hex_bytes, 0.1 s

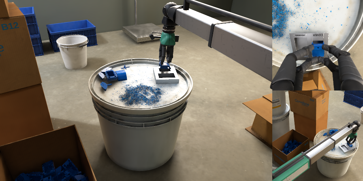R 143 485 1065, -6 100 -5, -5 5 100, 20, tips 18 -16 146, 18 19 146, -18 5 142, -18 -5 142. Camera 966, -1 53 85, 100 1 0

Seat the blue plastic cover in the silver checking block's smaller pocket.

80E7E78027FB8287FBF60800800800800800800800800800800800800
